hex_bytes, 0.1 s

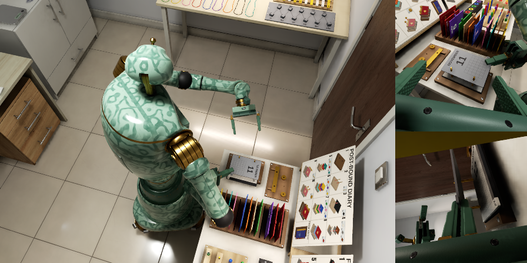R 144 1449 637, 90 7 43, -3 99 -10, 3. L 221 1321 795, 13 45 -88, -98 18 -5, 110. Base. Camera 1521, -1 86 51, 100 2 0

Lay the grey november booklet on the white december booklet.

7F58218007DC7FF7D5FFF800800800800800800000800800800
